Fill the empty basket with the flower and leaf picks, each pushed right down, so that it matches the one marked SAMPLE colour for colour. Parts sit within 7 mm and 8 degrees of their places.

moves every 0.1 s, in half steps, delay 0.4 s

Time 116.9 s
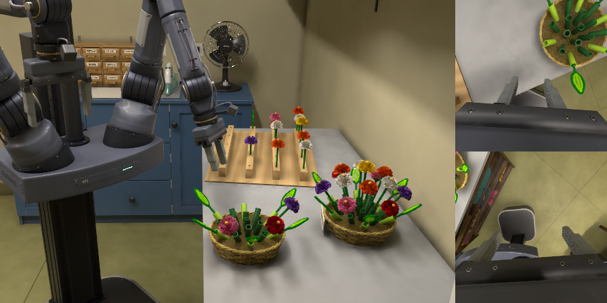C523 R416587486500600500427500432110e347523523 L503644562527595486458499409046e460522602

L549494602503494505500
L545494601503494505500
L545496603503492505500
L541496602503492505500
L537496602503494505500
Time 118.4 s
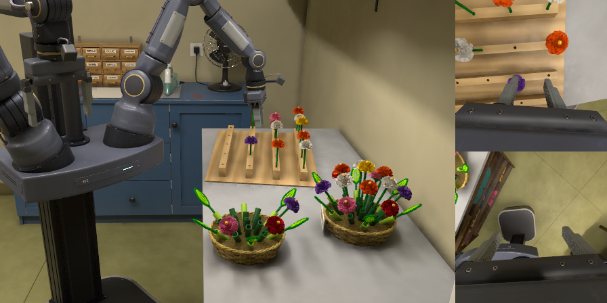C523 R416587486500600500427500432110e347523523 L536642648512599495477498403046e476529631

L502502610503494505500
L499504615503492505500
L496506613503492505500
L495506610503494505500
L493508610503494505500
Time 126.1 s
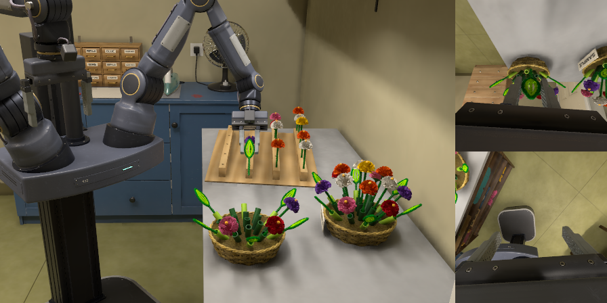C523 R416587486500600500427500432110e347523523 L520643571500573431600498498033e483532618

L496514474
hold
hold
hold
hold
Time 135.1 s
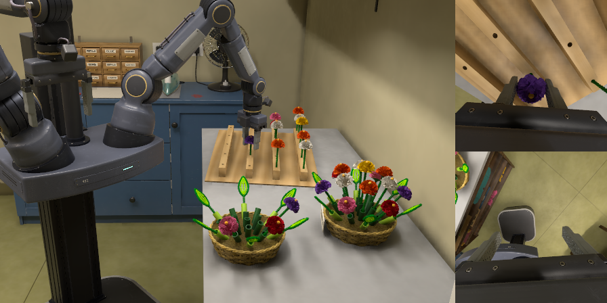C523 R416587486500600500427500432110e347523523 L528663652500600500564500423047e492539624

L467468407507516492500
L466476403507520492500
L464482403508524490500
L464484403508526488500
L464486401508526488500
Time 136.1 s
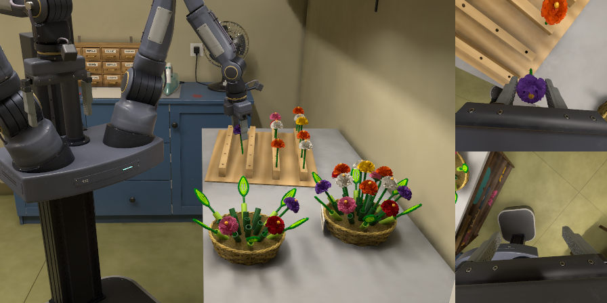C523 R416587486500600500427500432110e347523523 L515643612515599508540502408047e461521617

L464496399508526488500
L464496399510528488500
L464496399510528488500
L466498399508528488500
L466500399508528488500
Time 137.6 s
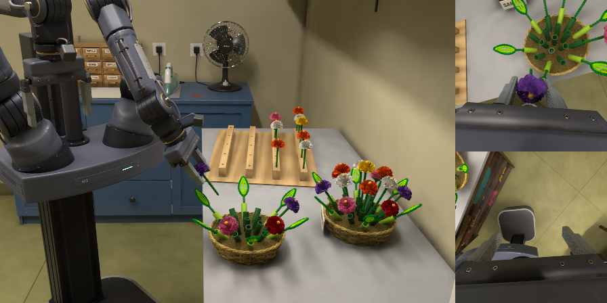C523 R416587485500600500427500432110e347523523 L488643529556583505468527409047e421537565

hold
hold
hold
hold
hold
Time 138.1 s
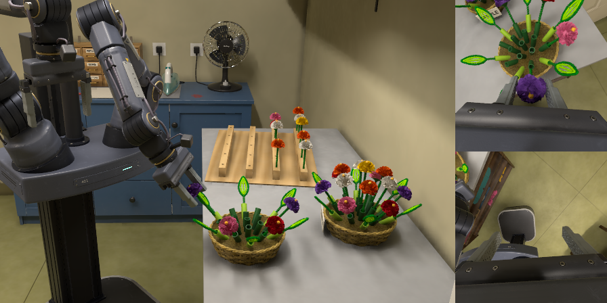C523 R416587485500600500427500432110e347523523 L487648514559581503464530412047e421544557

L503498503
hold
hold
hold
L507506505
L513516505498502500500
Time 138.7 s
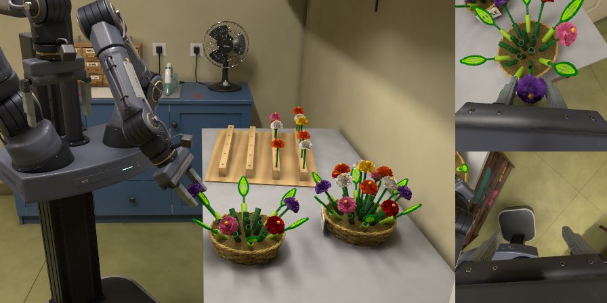C523 R416587485500600500427500432110e347523523 L488647514559581503464530412047e422544557

L517522504
L519524504
L521526504
L521528504
L519524504
L515520503
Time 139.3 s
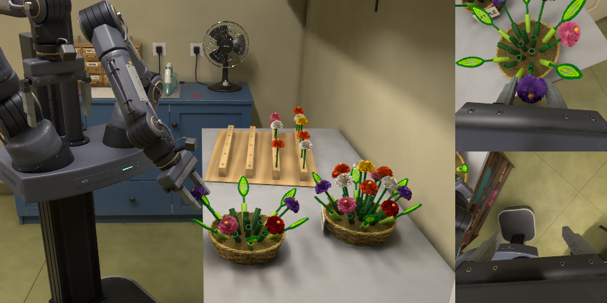C523 R416587485500600500427500432110e347523523 L490651514559581502463529412047e423546554

L509510504
hold
hold
hold
L505506503500500500515
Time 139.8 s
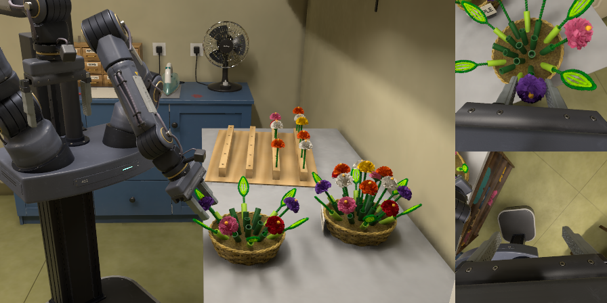C523 R415587486500600500427500432110e347522523 L495657514559581502463529412047e425550551

hold
hold
L505504503
hold
hold
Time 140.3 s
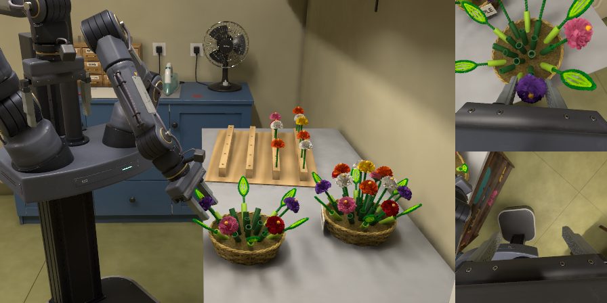C523 R415587485500600500427500432110e347523523 L495657514559581502463529412053e425550551

hold
hold
L488482503
L474460504
L463436508500498500500
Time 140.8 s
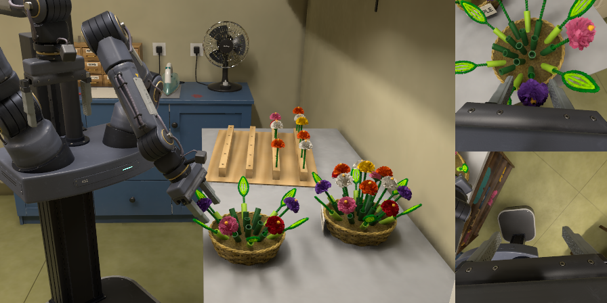C523 R416587485500600500427500432110e347523523 L495658515559581502463529412062e426551550

L465422520500496500500
L491422543498494500500
L523434567498488500500
L547448582496482501500
L556460586496476499500
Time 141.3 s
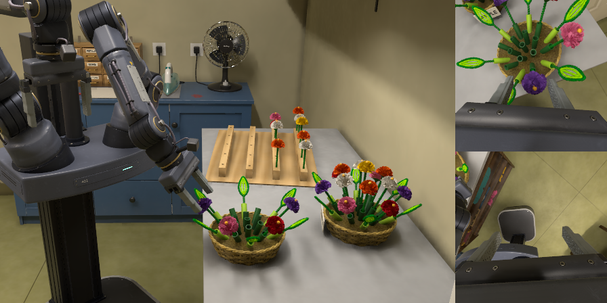C523 R415587485500600500427500432110e347523523 L489645516559581502464529411062e422542559

L562468587496470499500
L564474586494468499500
L567478590494466499500
L565480590493468497500
L561484589493468497500
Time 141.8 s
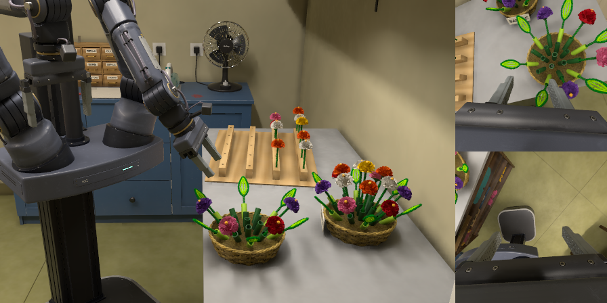C523 R416587486500600500427500432110e347523523 L500632536557581510480525405062e427531572

L561486589494468499500
L559490590496468499500
L557492594496466499500
L556492596494466499500e549494520
L554494597494468499500e550494524
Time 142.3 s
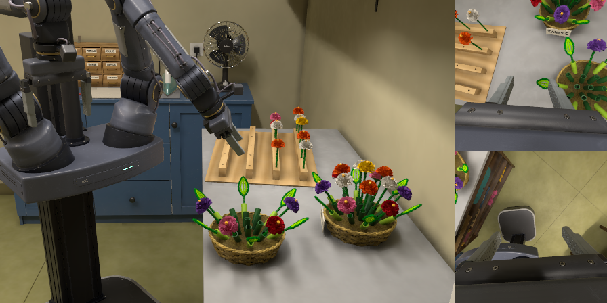C523 R416587486500600500427500432110e347523523 L517627560553582522511519402062e436527578

L550496599493468497500
L546496598493468497500
L542498599494468499500
L538500600494468499500
L537502604494468499500
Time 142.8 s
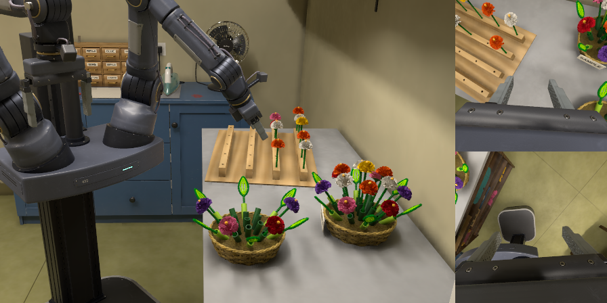C523 R416587486500600500427500432110e347523523 L531626583546583531537514408062e447526582

L533504603494468499500
L529504606494468499500
L527506603493468497500
L523508604493468497500
L521510604494468499500
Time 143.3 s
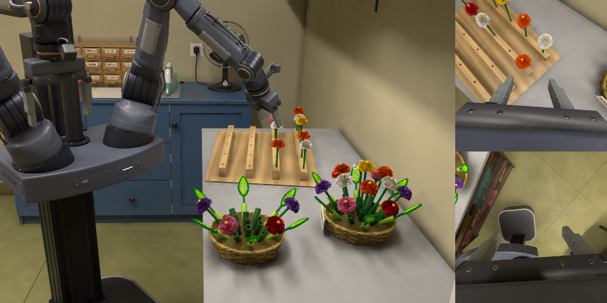C523 R416587486500600500427500432110e347523523 L543627614534585539566508425062e463526590

L519510604494468499500
L517512605494468499500
L515516605494468499500
L513518606494468499500
L512520602493470497500
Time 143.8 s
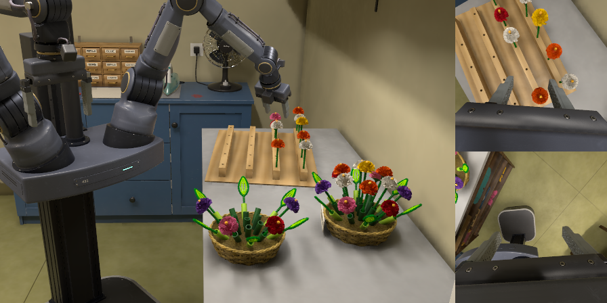C523 R416587486500600500427500432110e347523523 L550629642522588543585504448062e478530599

L511524604493470497500
L510528600496474499500
L508534601496476499500
L508542592498482498500
L507548587498488498500
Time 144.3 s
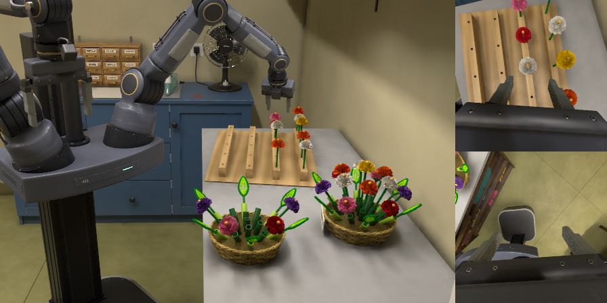C523 R416587486500600500427500432110e347523523 L554635670510590542597501475062e493539611

L504546565498494498500
L502538538
L500522518
L499504504502500500500
hold
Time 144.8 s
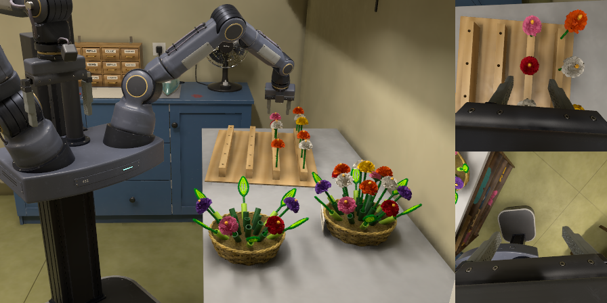C523 R416587486500600500427500432110e347523523 L557647694504592540600500491062e505553624

hold
L496498501
hold
L496498499
L495498497
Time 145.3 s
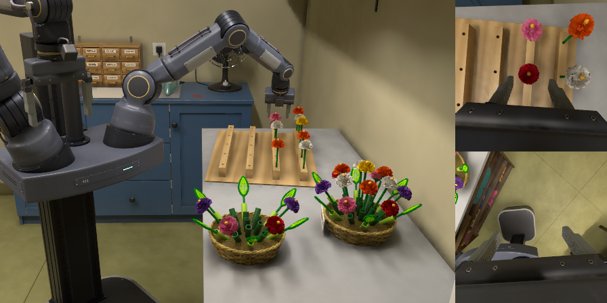C523 R416587486500600500427500432110e347523523 L557650696504591541600500491062e507556625

hold
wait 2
L495514507
L493532516
L495544522
L499548523
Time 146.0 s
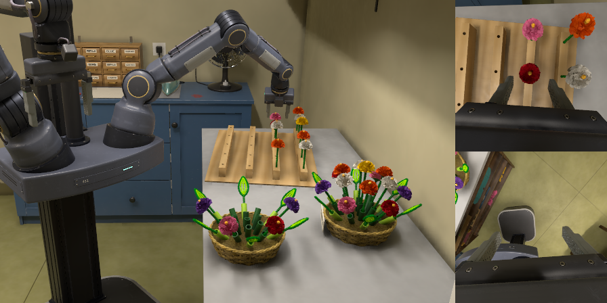C523 R416587486500600500427500432110e347523523 L557650696504591541600500491062e507556625

L498544521
L499532515
L500516508500500498500
L497502503
hold
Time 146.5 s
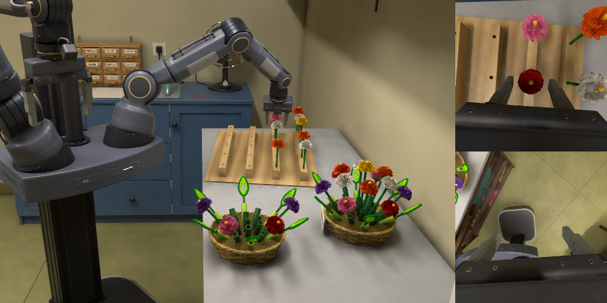C523 R416587486500600500427500432110e347523523 L556662701503591541600500491062e510564630

L498498498500500500460
L498498500500500500460
L498498500500500500460
hold
L496498499500500500460
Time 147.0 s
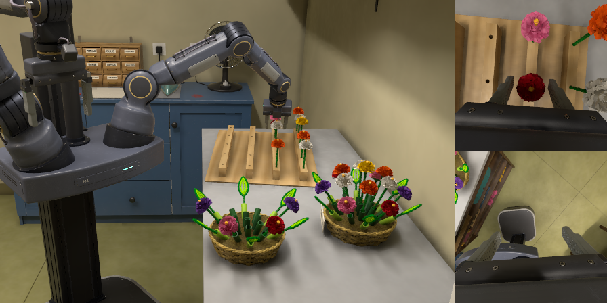C523 R416587486500600500427500432110e347523523 L556664702504591540600500491062e511565631

L496498499500500500460
L498498500500500500490
L498498500500498500490
L498498500500500500490
hold
hold
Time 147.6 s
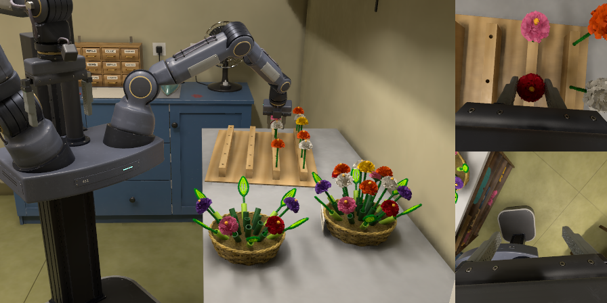C523 R416587486500600500427500432110e347523523 L556664702504591540600500491045e511565631

hold
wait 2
L496476501
L496452501
L496426499
L496412501
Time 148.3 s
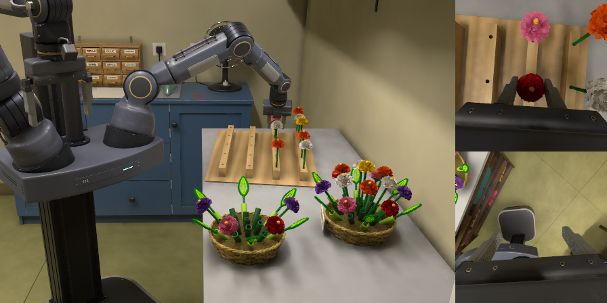C523 R416587486500600500427500432110e347523523 L557664702504591540600500491045e511565631

L498402502498498498500
L498396502496496499500
L497388503496494499500
L496394499494494499500
L497414468491492498500
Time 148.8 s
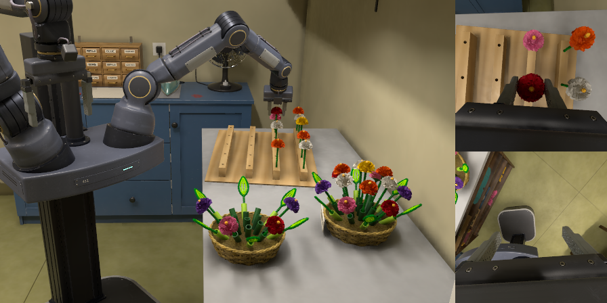C523 R416587486500600500427500432110e347523523 L556645702504592540600499491045e505554629

L497440431489490498500
L495464405489488498500
L495480395489488498500
L494488391489488498500
L494492389487488497500
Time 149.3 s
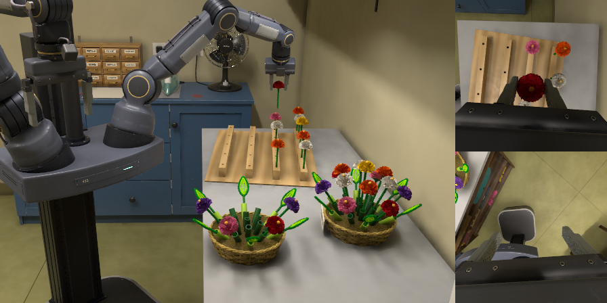C523 R416587486500600500427500432110e347523523 L556620695503594534600497498045e496543627

L491494392487488497500
L487496392487488499500
L482500389487488499500
L478500390489488498500
L474502391489490496500
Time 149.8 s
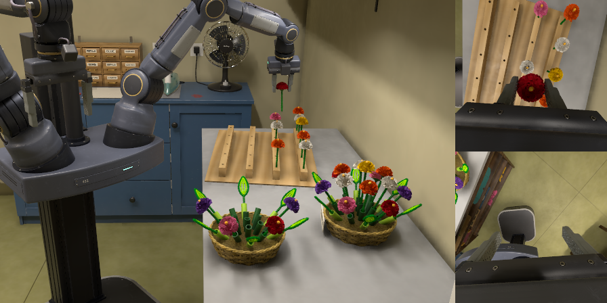C523 R416587486500600500427500432110e347523523 L555617665503597524599495510045e487535618

L470502392487490497500
L465504395487488499500
L459506396487488499500
L456508401487490499500
L451508400487490497500
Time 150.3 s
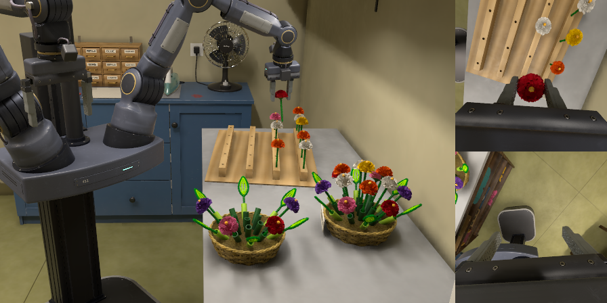C523 R416587486500600500427500432110e347523523 L551617638503599515598494520045e480529614

L446508405489488496500
L443510408489488498500
L439512411489490498500
L436514412487490499500
L434514412487490497500
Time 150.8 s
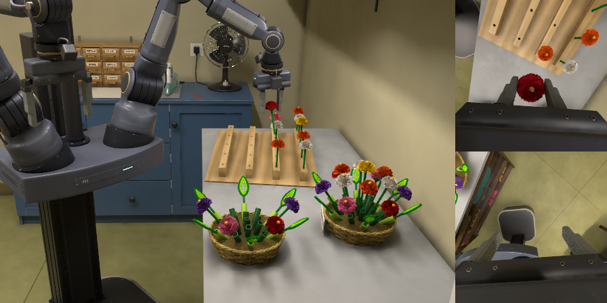C523 R416587486500600500427500432110e347523523 L539620610504600504595494531045e469524613

L432516415489488498500
L430518415489488498500
L431518419489490498500
L431522417487490497500
L433524418487490497500
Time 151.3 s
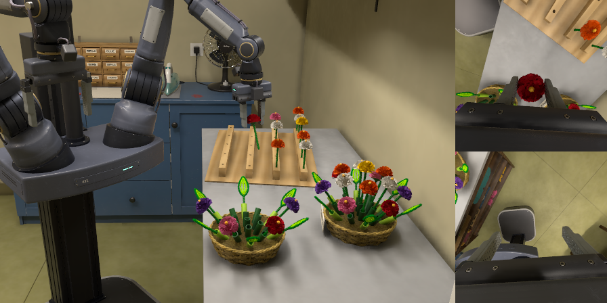C523 R416587486500600500427500432110e347523523 L523624586507600495591496541045e461521615

L435530420489492498500
L443536418492492500500e474506420
L463548424494494499500e482516400
L485560432496496499500e500528400
L504556452e522530423
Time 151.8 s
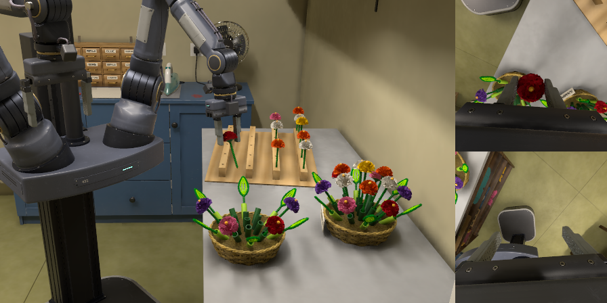C523 R416587486500600500427500432110e347523523 L503631560510598485586499551045e453520606

L514546468e530526448
L511526485e521516475
Le509506494
hold
hold
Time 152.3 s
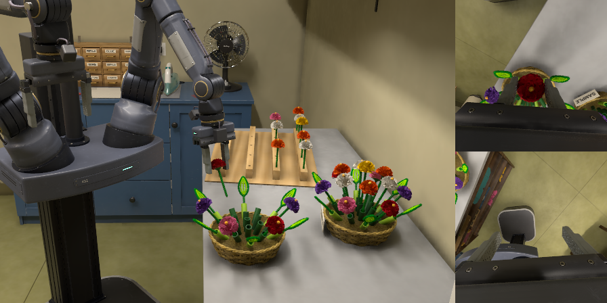C523 R416587485500600500427500432110e347522523 L499645544511598483584500554045e454526584

hold
hold
L502498502
L503498503
hold
hold
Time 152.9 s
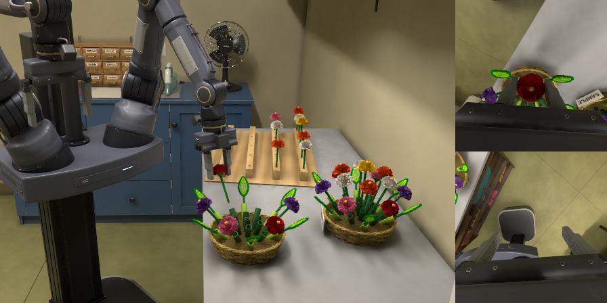C523 R416587486500600500427500432110e347523523 L500646544511598483584500554045e455527583

hold
L502510498
L505520493
L508524488498500498500
L509524486
L511526485
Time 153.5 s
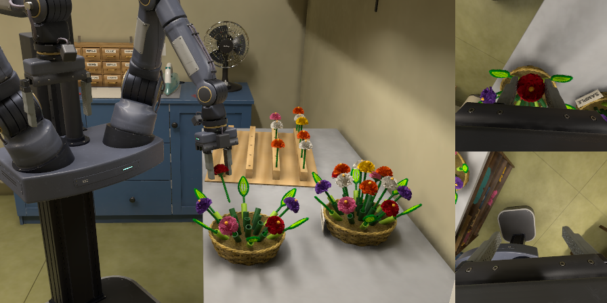C523 R416587486500600500427500432110e347523523 L500646544511598483584500554045e456527582

L511528483500500500500
L509526486
L508518488
L503508495
hold
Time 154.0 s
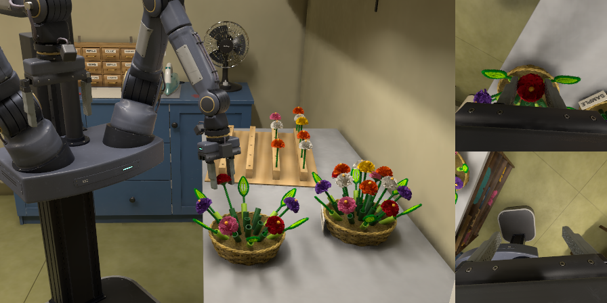C523 R416587486500600500427500432110e347523523 L503654540512598482584500554045e461532576

hold
L502506498500500500517
hold
hold
hold
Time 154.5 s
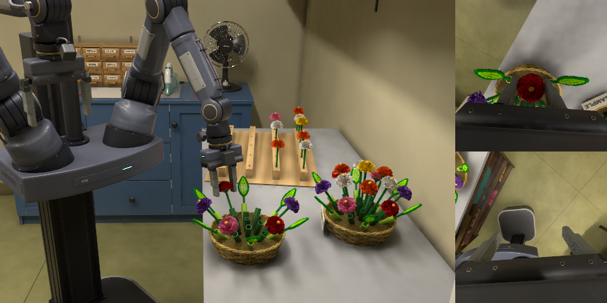C523 R416587486500600500427500432110e347522523 L504656538512598482584500554045e463534574

hold
hold
hold
hold
hold
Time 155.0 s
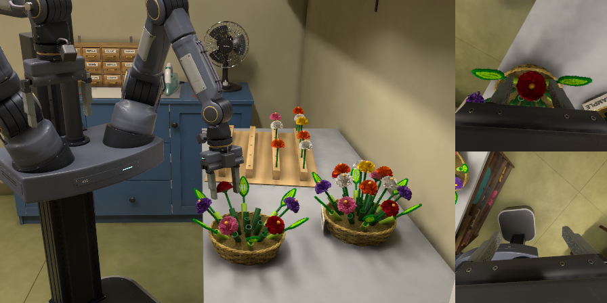C523 R416587485500600500427500432110e347523523 L504658537512598483584500554062e463535573

L497476505
L495454513
L497438531
L506436554500502500500
L515450579502504500500
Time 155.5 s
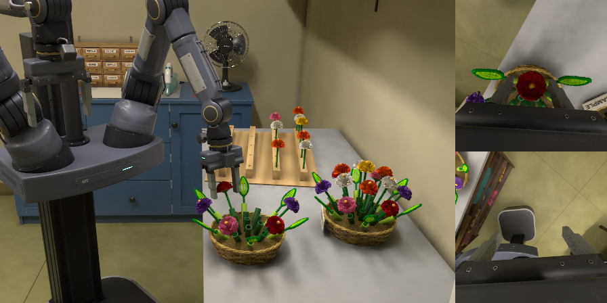C523 R416587485500600500427500432110e347523523 L504656538512598482584500554062e462533574

L523468597506506501500
L527478607509510502500
L530482608511514502500
L529486606513516501500
L530488608515518501500
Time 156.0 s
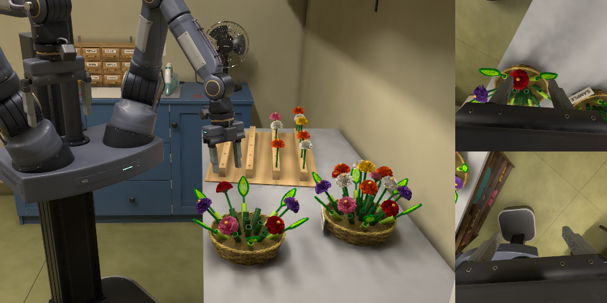C523 R416587486500600500427500432110e347523523 L507642554511598483586499551062e458524591

L530490608515518501500
L530492608513516501500
L531492606513516501500
L531492606515516501500
L532494608515518501500
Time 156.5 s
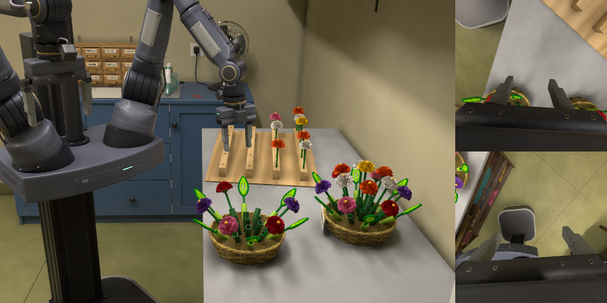C523 R416587486500600500427500432110e347523523 L515638583508599493593495537062e461522607

L529496606513518501500
L532496608512516499500
L529496606515516501500
L531498606515516501500
L531498606513516501500
